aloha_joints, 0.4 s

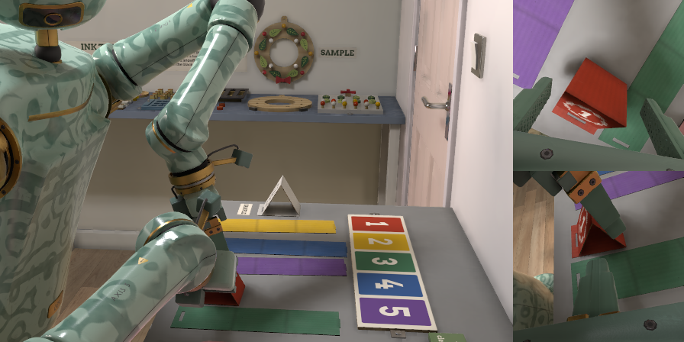R joints 58 56 -50 137 -110 62 -43, 418 -66 761, 1 82 -58, 100 -1 -1, 0. L joints 145 6 -119 132 -114 73 121, 427 36 759, 29 5 -95, 32 -95 5, 95. Torso joints 100. Base. Camera 583 -962 1200, -10 95 -29, 99 10 0
[2.539, 0.101, -2.073, 2.295, -1.997, 1.270, 2.111, 0.86, 1.011, 0.974, -0.879, 2.389, -1.920, 1.080, -0.758, 0.00, 0.100, 0.000, 0.000, 0.000]

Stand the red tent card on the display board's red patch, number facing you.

[2.570, 0.046, -2.155, 2.354, -2.153, 1.176, 1.978, 0.86, 1.010, 0.977, -0.876, 2.391, -1.913, 1.080, -0.762, 0.00, 0.100, 0.000, 0.000, 0.000]
